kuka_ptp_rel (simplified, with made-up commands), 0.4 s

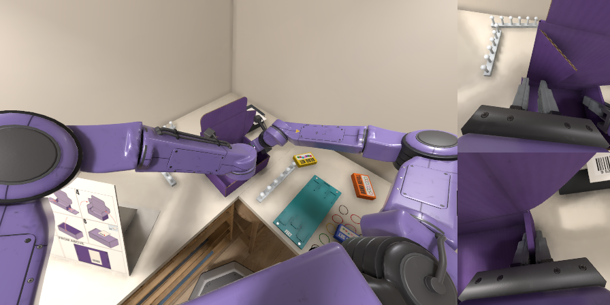R joints 103 67 60 109 62 46 17, 568 -268 30, 50 23 -83, 38 -93 -3, 13. L joints 124 -13 60 95 53 91 98, 495 -80 128, 71 22 -67, 30 -96 0, 22. Torso joints 683. Base. Head -18 50. Camera 123 -24 594, 61 -20 -77, -31 -95 0

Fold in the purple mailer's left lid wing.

R: PTP_REL {A1 0.00, A2 0.08, A3 0.02, A4 0.05, A5 -0.01, A6 0.01, A7 -0.04}
R: GRIP(7.0)
L: PTP_REL {A1 -1.75, A2 0.17, A3 -1.79, A4 -5.03, A5 0.94, A6 -1.29, A7 -2.25}
L: GRIP(22.0)
